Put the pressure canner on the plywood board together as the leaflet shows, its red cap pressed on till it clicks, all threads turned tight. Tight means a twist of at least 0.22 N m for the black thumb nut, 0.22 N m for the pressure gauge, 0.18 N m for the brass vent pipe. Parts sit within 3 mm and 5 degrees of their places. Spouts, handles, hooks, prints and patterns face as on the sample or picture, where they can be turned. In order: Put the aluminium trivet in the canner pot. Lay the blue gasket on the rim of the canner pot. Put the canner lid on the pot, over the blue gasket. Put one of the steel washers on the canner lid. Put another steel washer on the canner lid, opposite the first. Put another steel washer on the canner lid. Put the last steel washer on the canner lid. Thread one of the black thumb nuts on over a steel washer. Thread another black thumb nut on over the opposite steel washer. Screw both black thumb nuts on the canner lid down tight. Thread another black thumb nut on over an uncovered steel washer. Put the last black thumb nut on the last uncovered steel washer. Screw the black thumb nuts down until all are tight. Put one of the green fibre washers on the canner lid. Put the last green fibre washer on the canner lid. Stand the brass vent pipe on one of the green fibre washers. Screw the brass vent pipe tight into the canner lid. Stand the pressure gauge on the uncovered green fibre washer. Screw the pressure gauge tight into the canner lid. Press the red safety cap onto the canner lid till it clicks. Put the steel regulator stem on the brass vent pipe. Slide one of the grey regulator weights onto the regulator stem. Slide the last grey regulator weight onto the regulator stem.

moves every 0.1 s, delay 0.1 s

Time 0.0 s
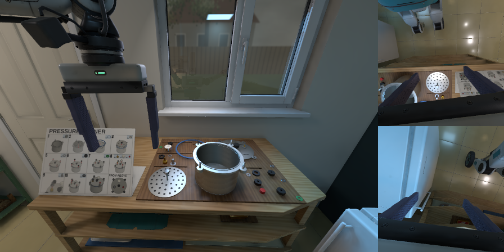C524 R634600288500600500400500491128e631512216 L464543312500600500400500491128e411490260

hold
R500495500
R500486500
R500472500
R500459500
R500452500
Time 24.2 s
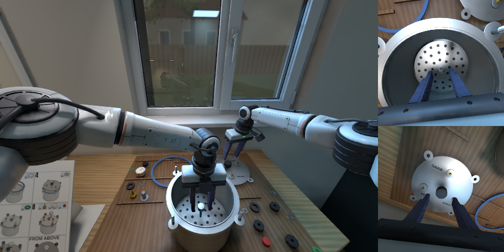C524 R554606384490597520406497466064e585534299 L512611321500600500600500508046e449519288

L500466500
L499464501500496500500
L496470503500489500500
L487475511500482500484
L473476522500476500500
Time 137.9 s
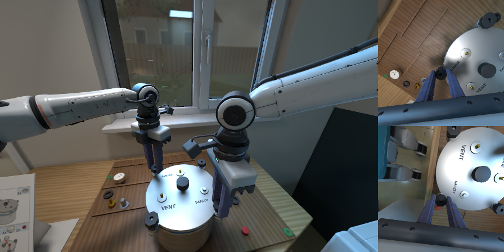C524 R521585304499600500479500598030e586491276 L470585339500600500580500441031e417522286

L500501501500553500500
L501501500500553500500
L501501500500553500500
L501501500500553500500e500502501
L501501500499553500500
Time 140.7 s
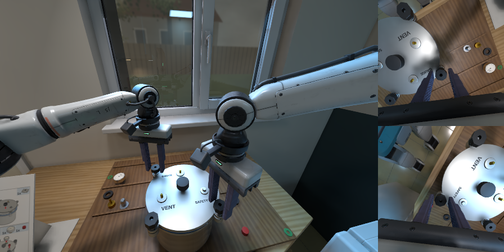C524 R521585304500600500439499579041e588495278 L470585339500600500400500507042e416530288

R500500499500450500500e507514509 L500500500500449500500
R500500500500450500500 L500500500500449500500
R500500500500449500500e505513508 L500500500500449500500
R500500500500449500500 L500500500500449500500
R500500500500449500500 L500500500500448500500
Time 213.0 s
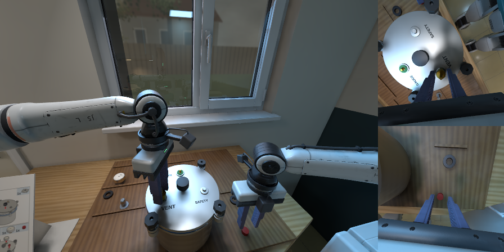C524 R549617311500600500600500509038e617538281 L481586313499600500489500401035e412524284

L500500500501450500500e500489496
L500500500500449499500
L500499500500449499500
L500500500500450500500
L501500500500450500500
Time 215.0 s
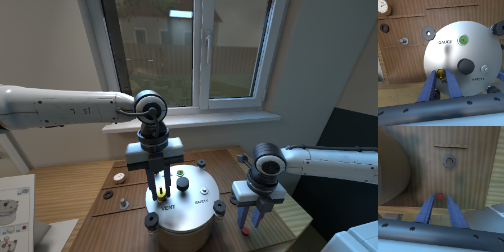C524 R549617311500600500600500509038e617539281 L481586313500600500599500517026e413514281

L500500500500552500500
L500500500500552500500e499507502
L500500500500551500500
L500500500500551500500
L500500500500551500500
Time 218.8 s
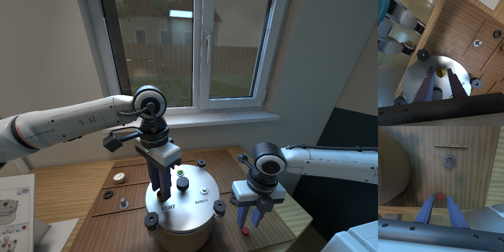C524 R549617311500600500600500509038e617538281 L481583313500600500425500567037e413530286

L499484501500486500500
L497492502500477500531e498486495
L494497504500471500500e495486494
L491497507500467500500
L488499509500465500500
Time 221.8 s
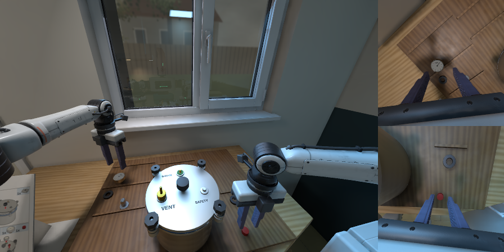C524 R549617311500600500600500509038e616538281 L418602361500600499596500472068e412537287

L495519504500467500500
L497518502500470500500
L499513501500479501500
L499508500500487501500
L501504500500494500500
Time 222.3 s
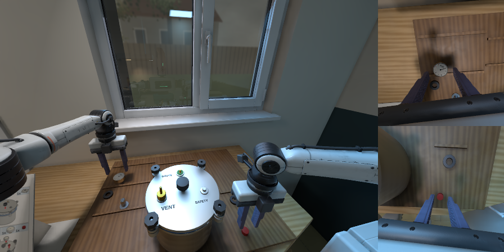C524 R549617311500600500600500509038e617538281 L416611363500600499596500528068e414542288

L500501500
hold
hold
L500506500501500500500
L499513500
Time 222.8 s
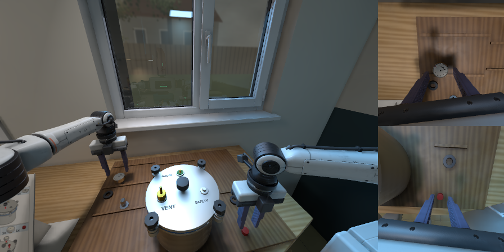C524 R549617311500600500600500509038e617538281 L416613363500600500594500534068e414543288

L499520500
L499522500
L499518500
L500511500
L500505500
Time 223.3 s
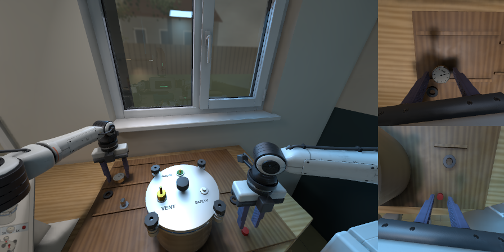C524 R549617311500600500600500509038e617538281 L416623363500600500594500534068e413547288

hold
L500500500
L500500500500500500460
L500500500500500500460
L500500500500500500460
L500500500500500500460
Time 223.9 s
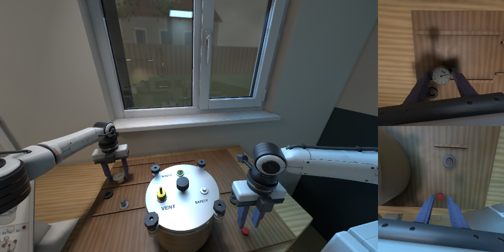C524 R549617311500600500600500509038e617538281 L416623363500600500594500534052e413548288

L500500500500500500490
L500500500500500500490
L500500500500500500490
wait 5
L500492500
L500484500500502500500
L501476500500510500500
L503470499500520500500
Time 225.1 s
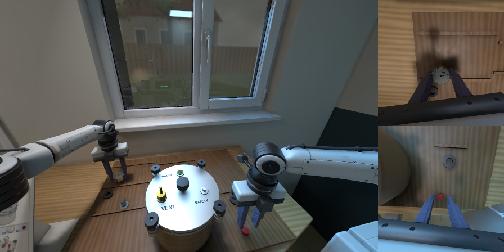C524 R549617311500600500600500509038e617538281 L416620363500600500595500532049e413546288

L506464498500527500500
L510461496500532500500
L516462495500534500500
L520465494500534500500e501479498
L525468493499534500500e505481498
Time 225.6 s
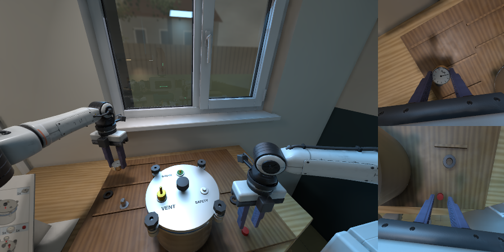C524 R549617311500600500600500509038e617538281 L421601362500600501598500480049e411536287

L529470491499534499500e505483498
L534474489500533499500e504486500
L538477488500533500500
L544480487500534500500
L548482486499533500500
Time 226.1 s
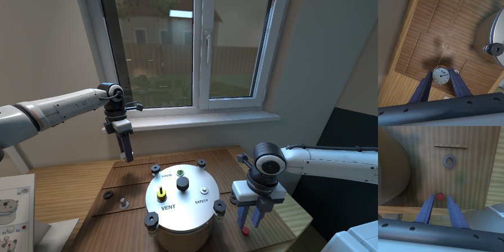C524 R549617311500600500600500509038e617538281 L438585356500600501565500424049e413527286

L552485485499530500500
L554487484500527499500
L555489483500527499500
L553490484500529500500
L548494486500532500500
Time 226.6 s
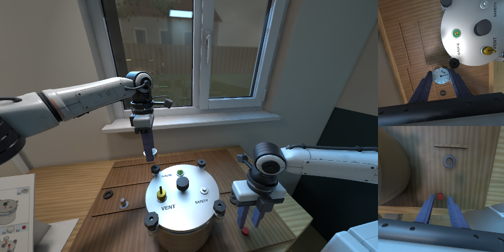C524 R549617311500600500600500509038e617538281 L467577348501600500513500401049e424523288

L540498488499533499500
L528502491499532499500
L518505495500529500500
L509505497500521500500
L503504499500513499500
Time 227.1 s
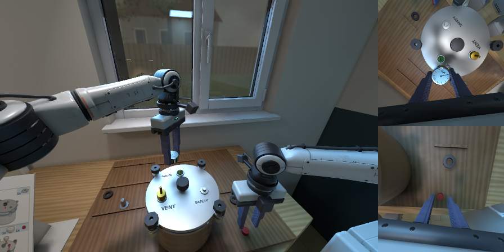C524 R549617311500600500600500509038e617538281 L486576342500600499453499412049e435523290

L500502500500506499500
hold
hold
hold
hold
L505501496500500501500
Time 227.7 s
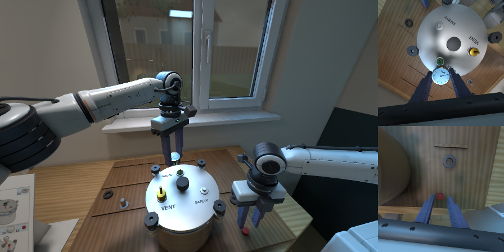C524 R549617311500600500600500509038e617538281 L487577342501600499443500418049e435524290

L511501493
L513501491501501501500
L511502492
L506505495
L502507498
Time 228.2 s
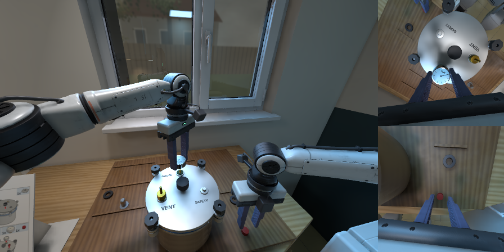C524 R549617311500600500600500509038e617538281 L492578338499600500442500418049e436524290

L500508500
L500507500
L500504500
hold
hold
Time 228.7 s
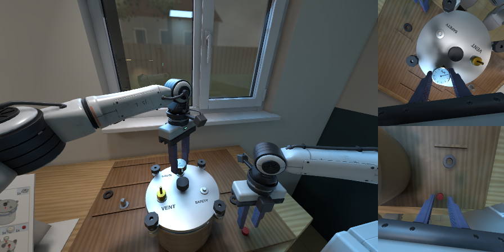C524 R549617311500600500600500509038e617538281 L493582338500600500442500418049e436525291

L500501500
L500503500500504500500
L500502500500522500500
L500501500500541500500
L500501501500549500500
L500501501500550500500
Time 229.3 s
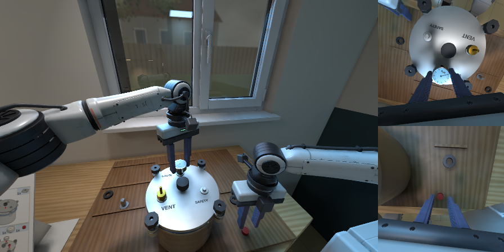C524 R549617311500600500600500509038e617538281 L493582338500600500414500450049e436526291

L500501501500551500500
L500501501500551500500e499500500
L500501501500551500500
L500501501500547500500
L500501501500529500500
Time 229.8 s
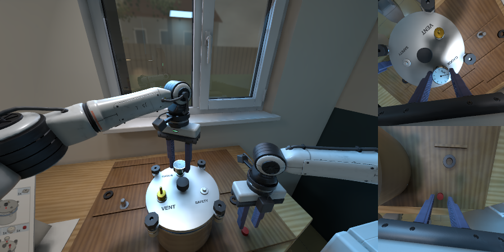C524 R549617311500600500600500509038e617539281 L493583338500600500410500543049e435528291

hold
L500501501500501500500
hold
L500501501500499500510
hold
L500501501500496500500
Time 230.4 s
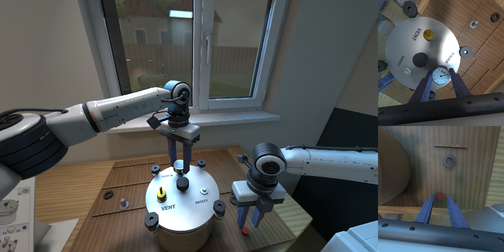C524 R549617311500600500600500509038e617539281 L493583338500600500418500557049e435528291

L500501501500487500500
L501500500500477500500
L501499499500464500500
L500500499500453500500
L499500500500448500500
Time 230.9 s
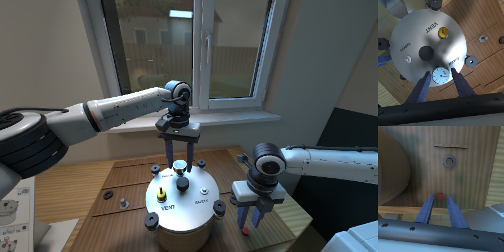C524 R549617311500600500600500509038e616539281 L493583338500600500401500516059e436528291

L499500500500447500500
L500500500500447500500
L501499500501447500500
L501499500501447500500
L500500500500447500500e501494498
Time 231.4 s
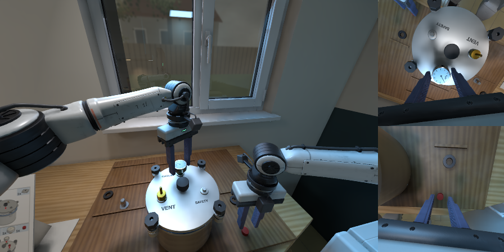C524 R549617311500600500600500509038e616539281 L493583338499600501443500418059e436526291

L499500500500447499500
L500500500500447500500
L500500500500447500500
L500500500500447500500
L500500500500447500500
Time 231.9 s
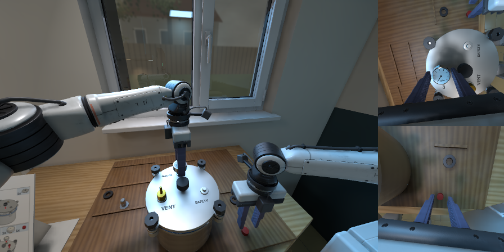C524 R549617311500600500600500509038e616538281 L493583338499600500531500405059e436524290

L500500500500447500500
L500500500500447500500
L500499500500447500500e500492497
L500499500500447500500
L500500500500448500500
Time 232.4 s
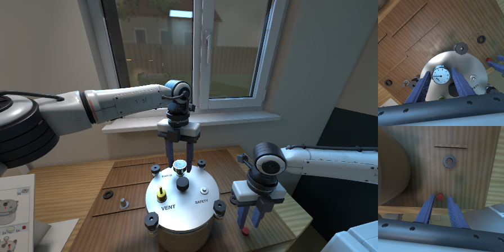C524 R549617311500600500600500509038e617538281 L493583338500600499597500477059e436521289

L500500500500448500500
L500500500500447500500
L500500500500447500500
L500500500500447500500
L500500500500447500500
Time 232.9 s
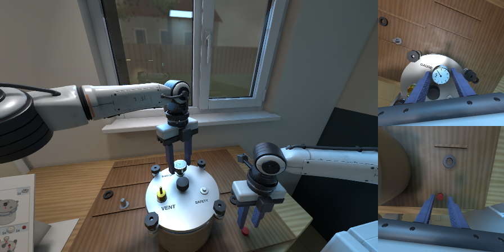C524 R549617311500600500600500509038e617538281 L493582338501600500571500571059e436518288

L500500500500447501500
L500500500500447500500
L500500500500449500481e504490496
L500500500500459500500
L501499500500472500500
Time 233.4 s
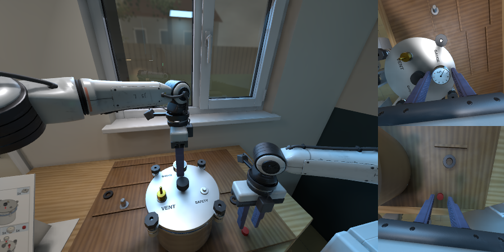C524 R549617311500600500600500509038e617538281 L493582338500600500480500598059e438513286

L500500500500487500500
L500500500500501500500
L500500500500523500500
L500500500500544500500
L500500500500553500500
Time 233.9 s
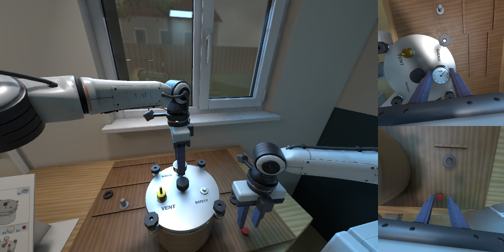C524 R549617311500600500600500509038e617538281 L493582338501600500487500599049e438513286

L500500500500554500500
L500500500500554500500
L500500500500554500500
L500500500500554500500
L500500500500554500500
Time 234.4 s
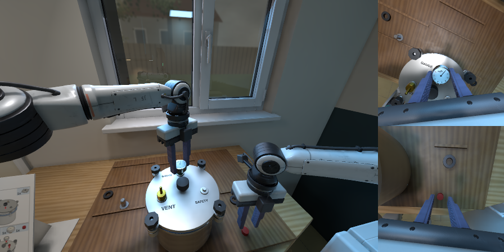C524 R549617311500600500600500509038e617538281 L493583338501600500579500561049e437517288

L500500500500554500500
L500500500500554500500
L500500500500554500500
L500500500500553500500
L500500500500553500500
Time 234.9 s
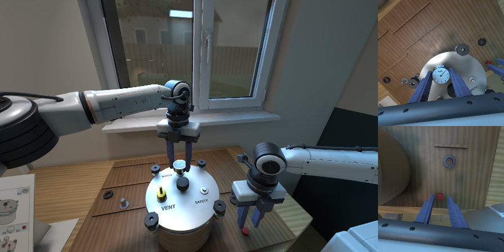C524 R549617311500600500600500509038e617538281 L493583338500600499589500454049e436522290

L500500500500554500500
L500500500500554500500
L500500500500554500500
L500500500500554500500e500501500
L500500500500554500500
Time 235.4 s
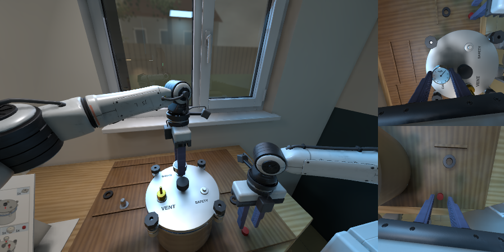C524 R549617311500600500600500509038e617538281 L493583338500600500516500401049e436524290

L500500500500554500500
L500500500500554500500
L500500500500554500500
L500500500500554500500
L500500500500554500500
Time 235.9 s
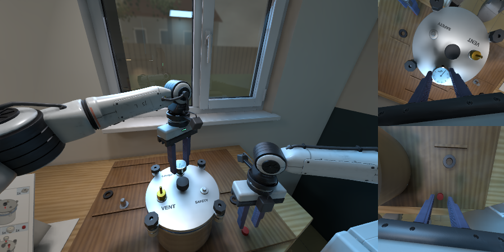C524 R549617311500600500600500509038e617538281 L493583338499600500423500437049e436526291

L500500500500554500500
L500500500500554500500
L500500500500550500500
L500500500500531500500
hold
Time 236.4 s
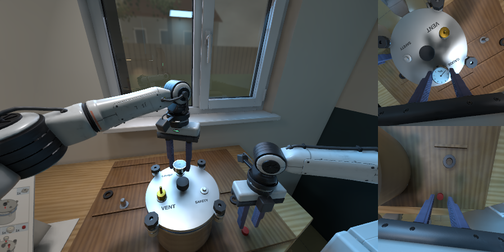C524 R549617311500600500600500509038e617538281 L493583338500600501404500528049e435528291

hold
L500500500500500500500
L500500500500500500510
L500500500500499500509
L500500500500497500500
L500500500500488500500
L500500500500477500500
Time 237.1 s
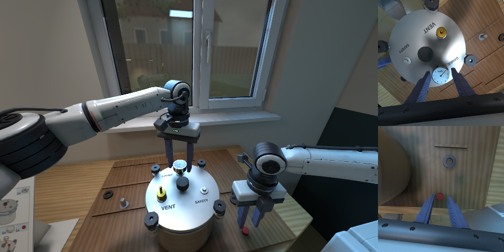C524 R549617311500600500600500509038e617538281 L493583338500600501403500523058e435528291

L500500500500465500500
L500500500500455500500
L500500500500451500500e501494499
L500500500500450500500
L500499500500450500500
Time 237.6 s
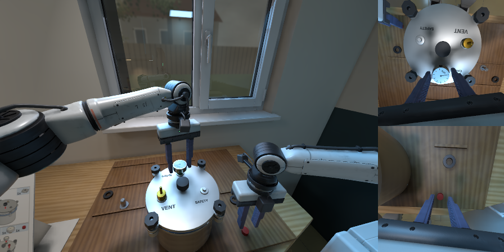C524 R549617311500600500600500509038e617539281 L493583338499600500413499451058e436527291

L500500500500450500500
L500500500500450499500
L500500500500451500500
L500500500500451500500
L500500500500450500500
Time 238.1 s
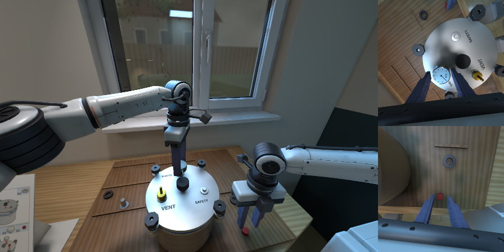C524 R549617311500600500600500509038e617538281 L493583338499600500489499401058e436525290

L499500500500450500500
L500500500500450500500
L500500500500450500500e500493498
L500500500500450500500
L500500500500450500500
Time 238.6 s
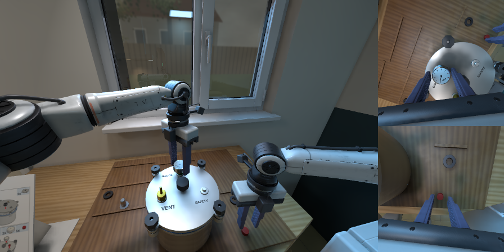C524 R549617311500600500600500509038e617539281 L492583338500600499576500435058e436523290

L500500500500450500500
L500500500500450500500
L501500500500450500500
L500500500500450500500
L500500500500451501500
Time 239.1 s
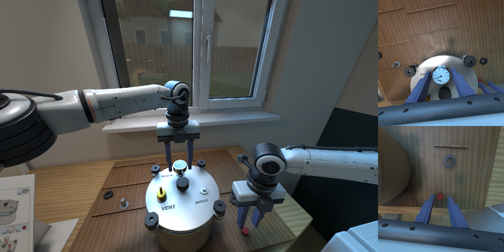C524 R549617311500600500600500509038e617539281 L493583338501600499597499526058e436520289

L500500500500451501500
L501500500500450500500
L500500500500450500500e501490495
L500500499500450500500
L500499500500450500500
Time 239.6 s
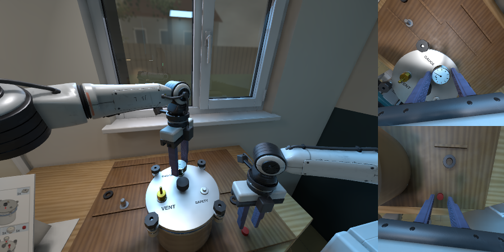C524 R549617311500600500600500509038e617538281 L493583338500600500534500594058e437516288

L500500500500452500481
L500500501500461500500
L500500500500472500500
L500500500500486500500
L500500499500501500500
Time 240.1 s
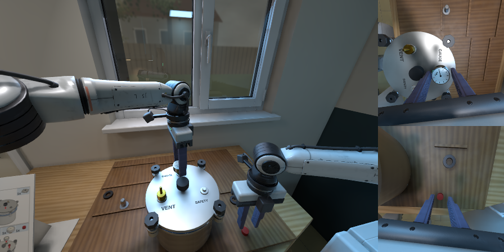C524 R549617311500600500600500509038e616538281 L493583338500600500464500593049e438513286

L500500500500524500500
L500500500500544500500
L500500500500553500500
L500500500500554500500
L500500500500554500500
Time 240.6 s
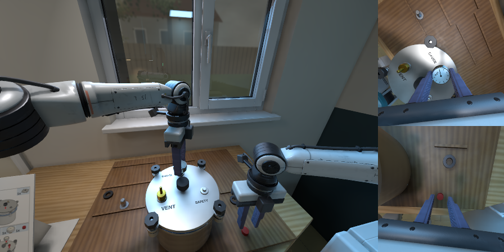C524 R549617311500600500600500509038e617538281 L493583338500600500529500596049e437515287

L500500500500554500500
L500500500500554500500
L500500500500554500500
L500500500500553500500
L500500500500553500500
